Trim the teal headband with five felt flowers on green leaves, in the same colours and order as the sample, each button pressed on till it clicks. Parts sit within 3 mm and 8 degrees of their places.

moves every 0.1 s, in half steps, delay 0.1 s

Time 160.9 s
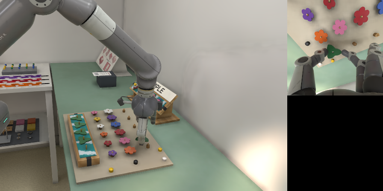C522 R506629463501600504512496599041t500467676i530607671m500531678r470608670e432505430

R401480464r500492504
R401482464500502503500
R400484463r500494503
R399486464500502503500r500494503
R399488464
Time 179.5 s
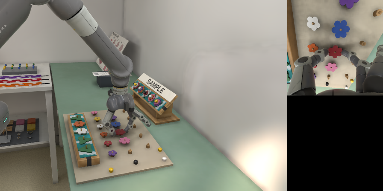C522 R484638486503600502586497550039t500467676i530624657m500530678r470624657e421501448

R500500500t500499500m500499500
Rt500503500i500499501m500495499r500499501
Rt500505498i500493506m500491497r500495504
R500498500t500508498m500488496r500493506
R500482500i500492506r500492506
R496462501500502500500t500508498i500492506m500489497r500492506
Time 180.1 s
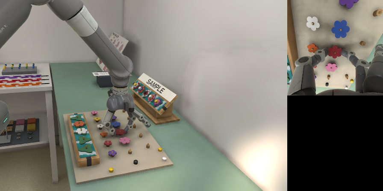C522 R484638486503600502586497550036t500469675i530619661m500528678r470620660e421501448

R477456506500510500500i500492506r500492506
R454462515500520500500i500492505r500492505
R433470523500526500500i500492505r500492505
R420476525500530500500i500492505r500492505
R414480527498532501500i500492505r500492505
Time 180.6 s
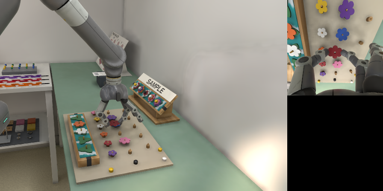C522 R475628489503600502592496538035t500469675i530607670m500527677r470608669e411494447

R412482528498534501500i500492504r500492504
R413484529498534501500i500495502r500491504
R412486528500532500500i500497501r500493503
R412490528500532500500i500496501
R416492527500532503500
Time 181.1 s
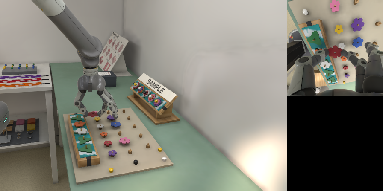C522 R451623496504600500600496507035t500469675i530598675m500527677r470596675e395487448

R432498521500526503500
R450504516500520500500
R474508508500510500500
R492510503
R500510500
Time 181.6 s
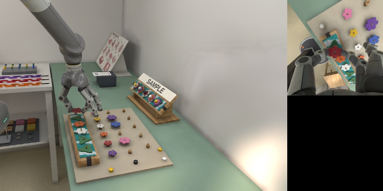C522 R435623501504600499599496486035t500469675i530594676m500527677r470595676e387484448

R500504500501500502500
hold
hold
hold
R500512500
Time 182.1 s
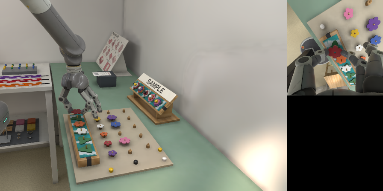C522 R435625501503600500599497486035t500469675i530594676m500527677r470595676e387485449

R500522500
R500522500
R500516500t500506498m500492498
R499510498t500502500m500497500
R500506500t500499500m500501500
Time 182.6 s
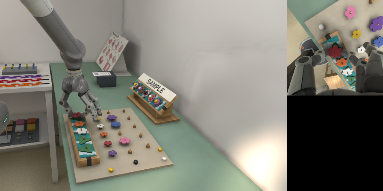C522 R435629501503600500599497486035t500469675i530594676m500528678r470595676e389486451

Rt500497500m500502500
R502500499t500496500m500503500
Rt500497500
Ri500510495m500503500r500510495
R500498500i500516492r500520489
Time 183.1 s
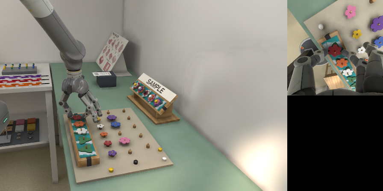C522 R435630501503600500599497486042t500465676i530594676m500531678r470595676e390487452

R504488502i500522488r500518490
R512480506500502500500i500516490m500501500r500515490
R536482516500504500500i500513490r500512491
R561488528500506500500i500506495r500510492
R583496537498508501500i500508493
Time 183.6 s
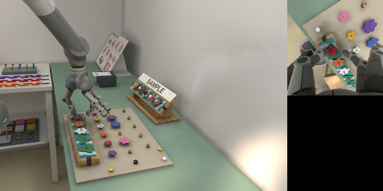C522 R440626504504600500599496484045t500465676i530616664m500533678r470620661e390487452

R594500544500510500500r500503497
R601504546500510500500
R598508546502508499500i500505496r500501499
R580514537502508499500
R556516524502506499500
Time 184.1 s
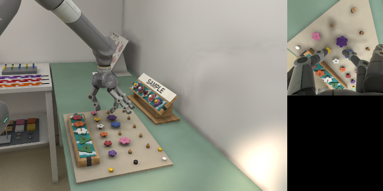C522 R466627516503600499597497475045t500465676i530623659m500533678r470624657e404498463

R530514511i500501499
R511514505
R500508500500500497500
hold
R497500500
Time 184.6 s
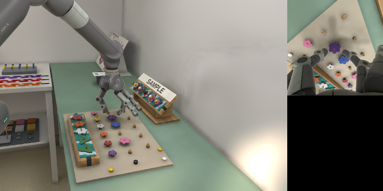C522 R472631518503600499596496473045t500465676i530625657m500533678r470624657e409503467

hold
R500500500
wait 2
R500514500
R500530500
R500534500
